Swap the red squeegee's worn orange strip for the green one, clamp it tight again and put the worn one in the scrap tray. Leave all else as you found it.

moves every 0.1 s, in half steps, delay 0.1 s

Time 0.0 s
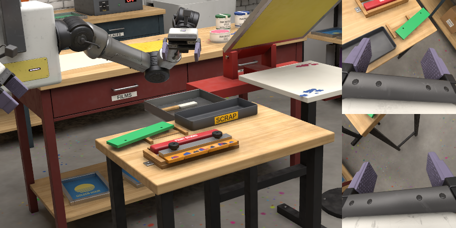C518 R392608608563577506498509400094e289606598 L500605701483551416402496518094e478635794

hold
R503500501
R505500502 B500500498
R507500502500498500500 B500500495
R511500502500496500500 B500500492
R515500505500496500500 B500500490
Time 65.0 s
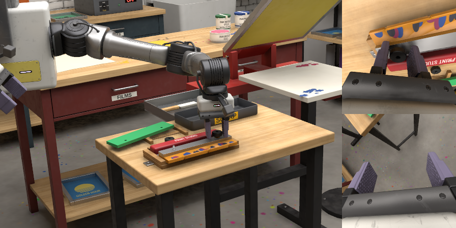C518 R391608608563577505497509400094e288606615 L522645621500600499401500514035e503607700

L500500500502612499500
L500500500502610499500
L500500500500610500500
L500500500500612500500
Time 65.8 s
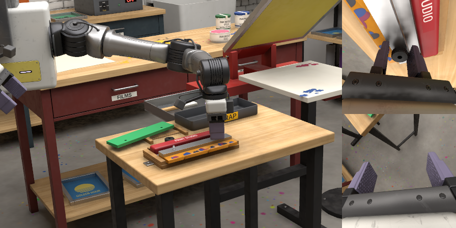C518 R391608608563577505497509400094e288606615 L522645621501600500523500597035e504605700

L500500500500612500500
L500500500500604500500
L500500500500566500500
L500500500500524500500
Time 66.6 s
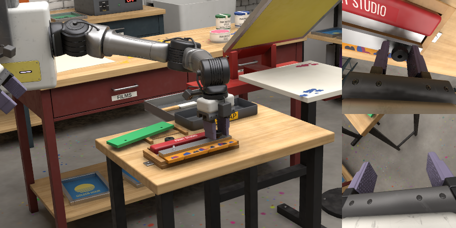C518 R391608608563577505497509400094e288606615 L522645621501600499581500559035e504604701

hold
hold
hold
hold
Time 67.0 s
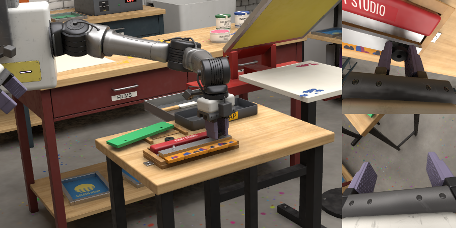C518 R391608608563577505497509400094e288606615 L523645621501600499581500559026e504604701

hold
L497500499500454500500
L497500499500408500500
L497500499500390500500
L497500499498388501500
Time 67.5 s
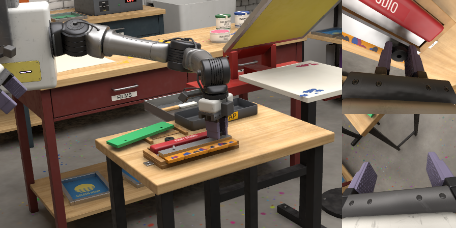C518 R391608608563577505497509400094e288606615 L523645621501600500548500587026e504605700

L497500499498388501500
L497500497498388501500
L497500497498388501500
L497500497497386499500
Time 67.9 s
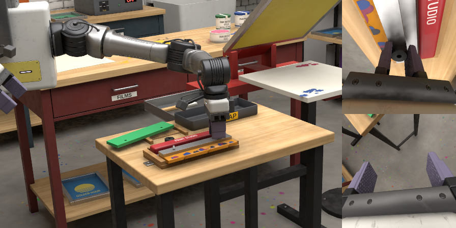C518 R391608608563577505497509400094e288606615 L523645621500600500468500595026e503606700

L497500497497386499500
L497500497497388499500
L499500496497388499500
L498500494497386499500
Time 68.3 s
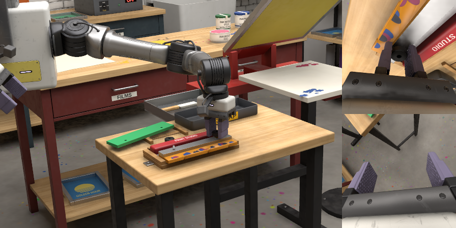C518 R391608608563577505497509400094e288606615 L523645621500600501408500540026e503607700

L498500494497386497500
L499500496497388497500
L499500496497388497500
L499500496497388499500
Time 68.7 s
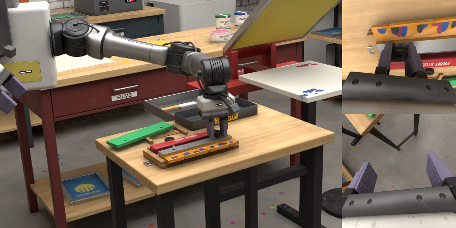C518 R391608608563577505497509400094e288606615 L522645621500600500409500459026e503608700

L501500496499388498500
L501500496499386498500
L501500496499386498500
L501500496499386498500
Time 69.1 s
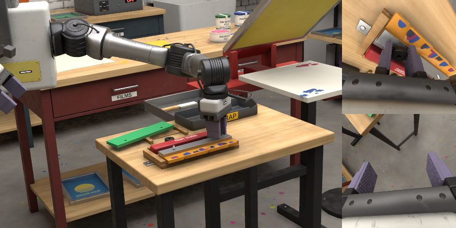C518 R391608608563577505497509400094e288606615 L522645621500600500469500405026e502609700

L501500497499388498500
L501500497499388498500
L501500497499386498500
L501500497497386499500
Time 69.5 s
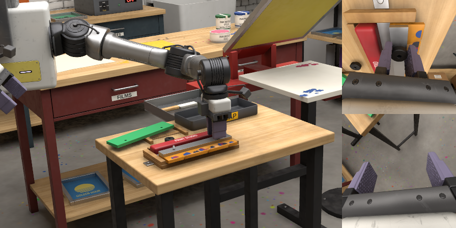C518 R391608608563577505497509400094e288606615 L522645621500600500550500413026e502611699

L499500498497386499500
L499500498497396499510
L499500498499436498509
L499500498499476498500
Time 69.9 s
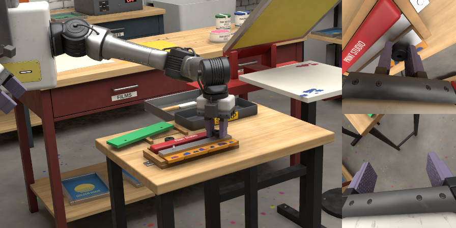C518 R391608608563577505497509400094e288606615 L522645621500600500596500473026e501612699

hold
hold
hold
L500500500500508500500
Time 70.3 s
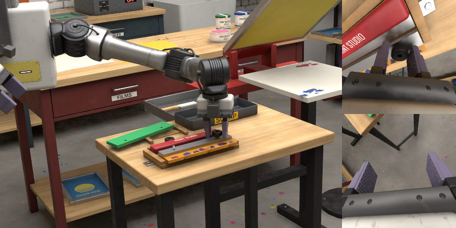C518 R391608608563577505497509400094e288606615 L522645621501600500597499477035e501612699

L500500500500546500500
L500500500500586500500
L500500500500606500500
L500500500502608499500
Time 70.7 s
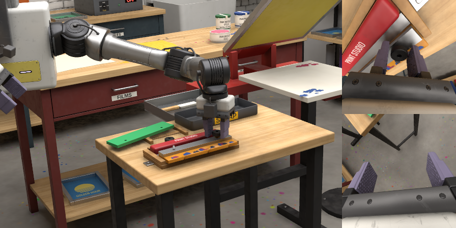C518 R391608608563577505497509400094e288606615 L522645621500600500579499439035e502611699

L500500500502608499500
L500500500500610500500
L501498502501610502500
L501500502502610499500
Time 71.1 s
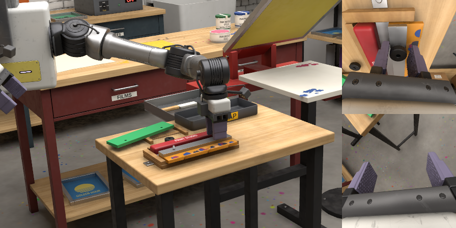C518 R391608608563577505497509400094e288606615 L522645621501600499509499400035e502609700

L500500500500610500500
L499500498500608500500
L500500500502608499500
L500500500502610499500
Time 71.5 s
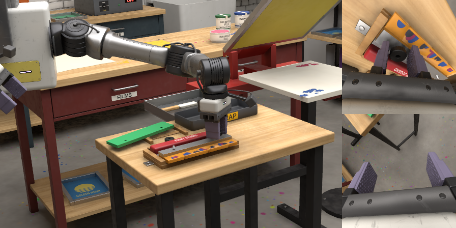C518 R391608608563577505497509400094e288606615 L522645621501600499434500425035e503608700

L500500500500610500500
L500500500500608500500
L500500500502608499500
L500500500503608501500
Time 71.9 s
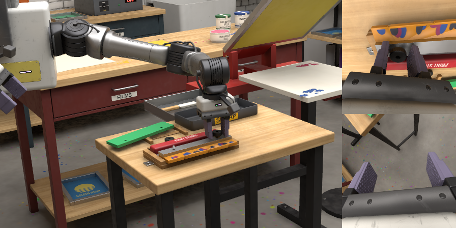C518 R391608608563577505497509400094e288606615 L522645621501600499400501497035e503607700

L500500500503610501500
L500500500500610500500
L503500501500608500500
L501500502500608500500
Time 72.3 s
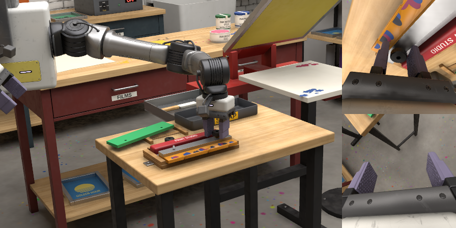C518 R391608608563577505497509400094e288606615 L522645621501600500429501570035e503606700

L500500500500610500500
L499500498502602499500
L499500498502564499500
L500500500500524500500
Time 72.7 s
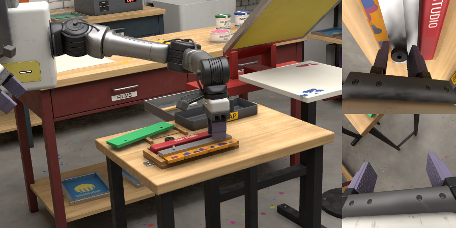C518 R391608608563577505497509400094e288606615 L522645621501600500496500600035e504605700

L500500500
L500500500500500500480
hold
hold
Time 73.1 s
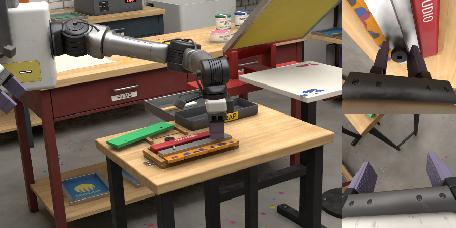C518 R391608608563577505497509400094e288606615 L522645621501600499501501600034e504605700

hold
hold
hold
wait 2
L499500498500454500500
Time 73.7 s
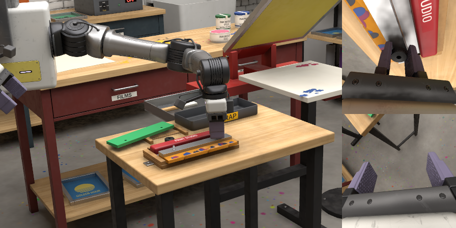C518 R391608608563577505497509400094e288606615 L522645621501600500501500600026e504605701

L499498498500408500500
L499500498498392501500
L499500498498392501500
L499500498498390501500
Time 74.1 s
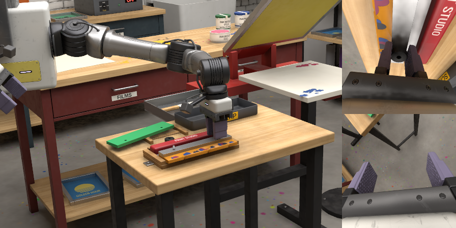C518 R391608608563577505497509400094e288606615 L522645621501600500442500581026e503606700

L499498498498390501500
L499498498497392499500
L499498498497390499500
L499500498497390499500
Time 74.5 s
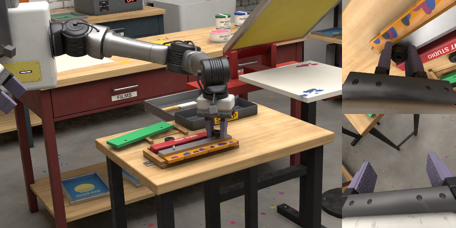C518 R391608608563577505497509400094e288606615 L522645621500600500401500513026e503607700

L499500498497390499500
L499500498497392499500
L497498499499392498500
L497498499499390498500
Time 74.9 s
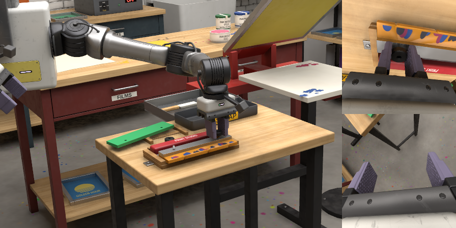C518 R391608608563577505497509400094e288606615 L523645621500600500422500437026e503608700

L497500499498390501500
L497500499498390501500
L497498497500392500500
L497498497497392499500
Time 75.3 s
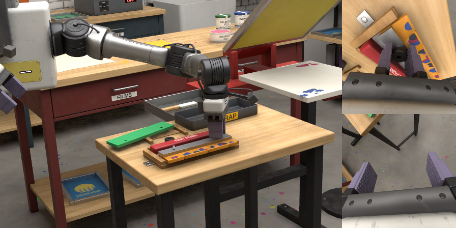C518 R391608608563577505497509400094e288606615 L523645621500600500493500400026e502609699

L497498497497390499500
L497500497498390501500
L499500496498390501500
L499500496498392501500
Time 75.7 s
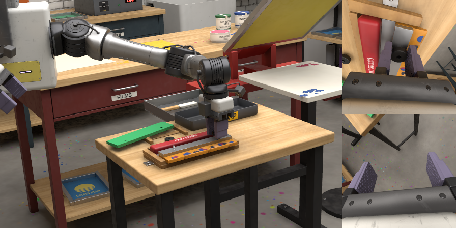C518 R391608608563577505497509400094e288606615 L523645621500600500568500427026e502611699

L499498496497398499500
L499494496499436498500
L499492496500476500500
hold
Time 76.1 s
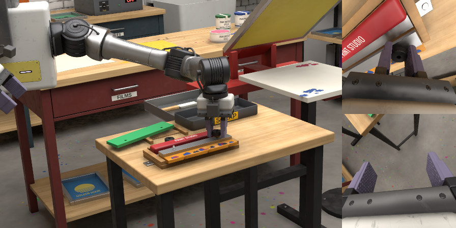C518 R391608608563577505497509400094e288606615 L522644621501600500597499477026e502612699

hold
L499498496498502501500
hold
L499496496
L499488498
L502480499
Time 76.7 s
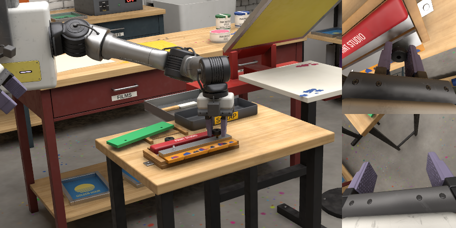C518 R391608608563577505497509400094e288606615 L522644621501600500598499478026e502611699

L518482511500504500500
L537490527
L559500543500504500500
L573512553500506500500
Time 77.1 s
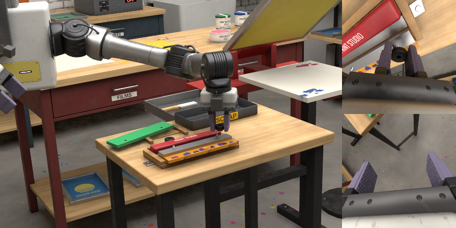C518 R391608608563577505497509400094e288606615 L528640624500600500597500476026e503609702

L579524555500508500500
L576534554500508500500
L562542544
L543546532499504498500
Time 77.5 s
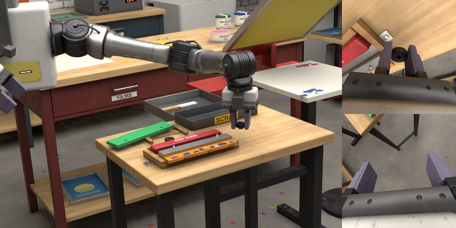C518 R391608608563577505497509400094e288606615 L544646636500600500596500471026e505608708

L522538516
L508528506
L503518501
L500510500500500500510
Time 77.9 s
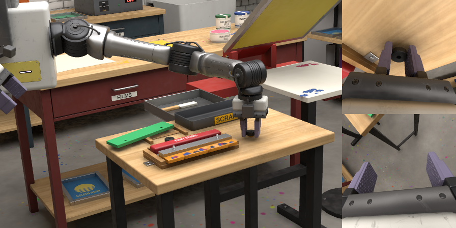C518 R391608608563577505497509400094e288606615 L549654639501600499595499469026e505610709

hold
hold
hold
hold
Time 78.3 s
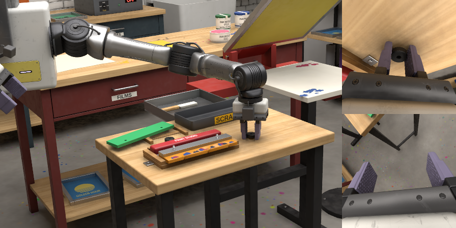C518 R391608608563577505497509400094e288606615 L549655639501600499595499469026e505610709

hold
hold
hold
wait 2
L500488500
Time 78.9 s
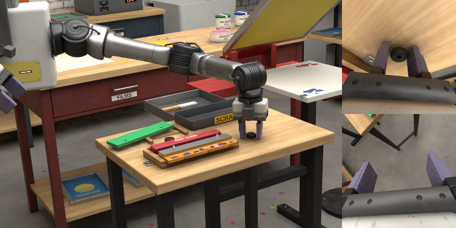C518 R391608608563577505497509400094e288606615 L549655639501600499595499469036e505610709

L499474498502500499500
L492458494504506494500
L478452486509514488500
L456454471516526480500
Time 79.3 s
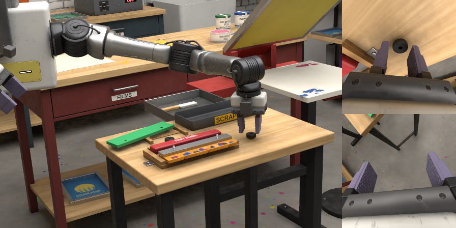C518 R391608608563577505497509400094e288606615 L547647638505600502593496465036e505607708

L439464458524536471500
L428474451529542467500
L425480450533544467500
L423484449538542470500
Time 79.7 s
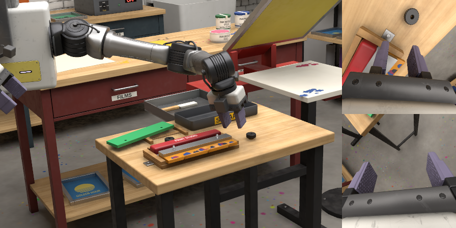C518 R391608608563577505497509400094e288606615 L532640628531594517576486437036e503608700

L425488450541540471500e478492429
L433494453540536475500e479478433
L444496460535530479500e481464439
L459502472527520486500e484464455
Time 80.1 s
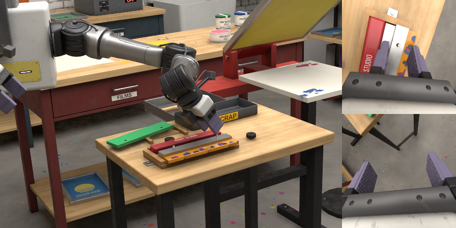C518 R391608608563577505497509400094e288606615 L517639618555578530554495416036e498604686

L473504484518512492500e488470466
L487504494
hold
L500500500500500500500
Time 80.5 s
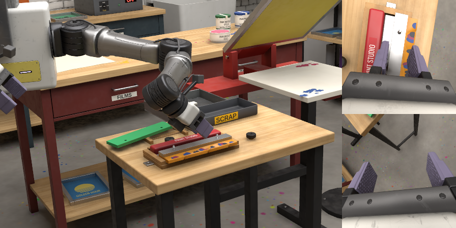C518 R391608608563577505497509400094e288606615 L513639616559573533549500413036e497600682

hold
L500502500
L500508500
L500518500502500499500
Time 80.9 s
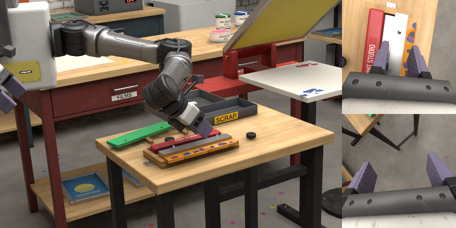C518 R391608608563577505497509400094e288606615 L513639616559573533549500413036e497601682

L498524501e498496494
L498526501e499494498
L500520500
L500514500
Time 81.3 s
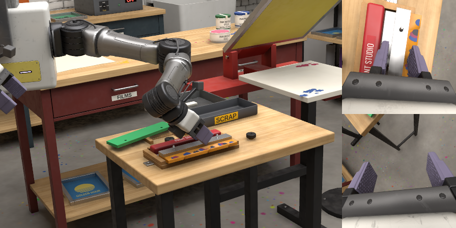C518 R391608608563577505497509400094e288606615 L513645616560573534549500413036e496601681

L500506500
L500502500
L500500500500502500478
hold
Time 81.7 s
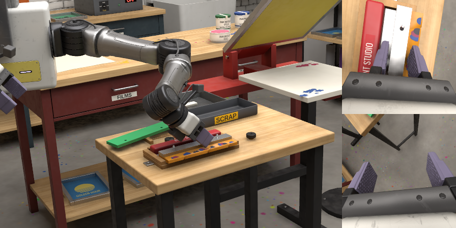C518 R391608608563577505497509400094e288606615 L513645616560573534549500413036e496601681

hold
hold
hold
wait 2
L500490500
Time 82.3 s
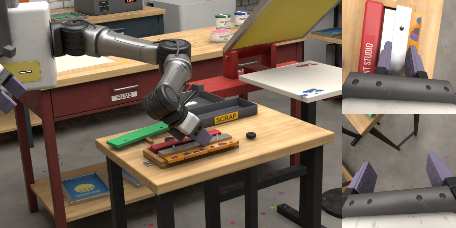C518 R391608608563577505497509400094e288606615 L513645616560573533548500412027e496601681

L500478500e503478501
L502470499e503466497
L502468499e503474501
L500478500501498502500e501486502
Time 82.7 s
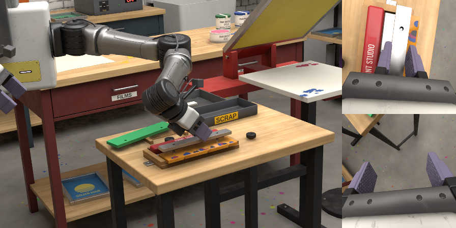C518 R391608608563577505497509400094e288606615 L513640616560573533548500412027e497596681

hold
L500502500500500500500
hold
hold
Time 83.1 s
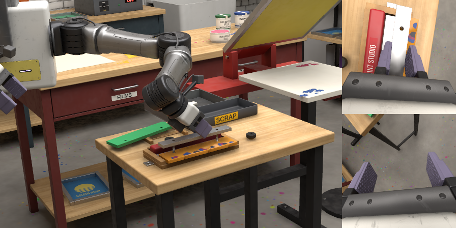C518 R391608608563577505497509400094e288605615 L513639616560573534549500413027e497595681

hold
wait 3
L505492509
L510486522
L518486547
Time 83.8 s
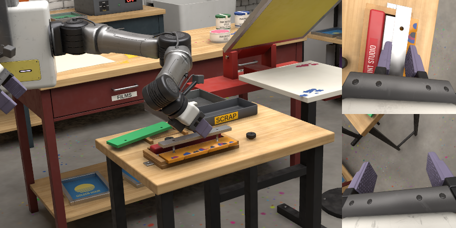C518 R391608608563577505497509400094e288605615 L514638617560573534549500413027e498595683

L524492568
L530498585
L532504591
L532510593
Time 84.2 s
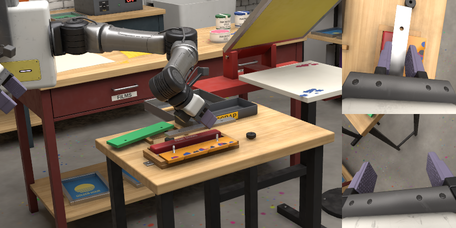C518 R391608608563577505497509400094e288605615 L519637633560573533549500413027e505594700

L532516591
L532526586
L530536581
L522542562
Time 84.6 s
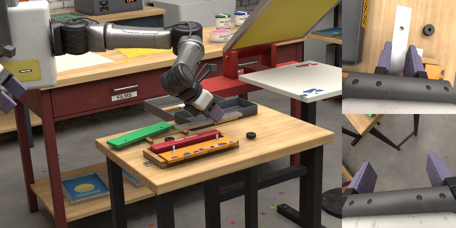C518 R391608608563577505497509400094e288605615 L527642652560573534549500413027e508593718

L514546542
L507538519
L502526506
L500516500
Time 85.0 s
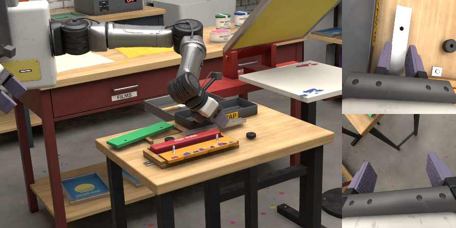C518 R391608608563577505497509400094e288605615 L529650660560573534549500413027e508594722

L502508499498500501510
L500502500498500501508
L500500500500500500500
hold
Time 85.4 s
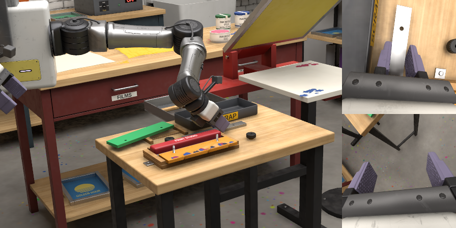C518 R391608608563577505497509400094e288605615 L529652660559573533549500413036e508594722

hold
hold
hold
hold
L500486500
